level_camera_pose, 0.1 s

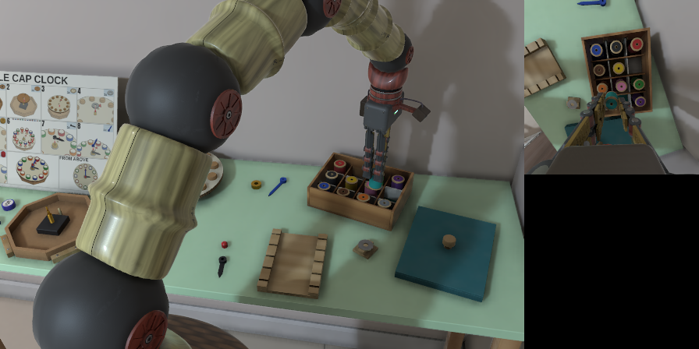R 218 717 946, -1 100 -1, 55 1 83, 28. Base. Camera 843, -3 61 79, 100 5 0
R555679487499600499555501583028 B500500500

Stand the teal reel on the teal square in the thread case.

R563680488499600500556501583000
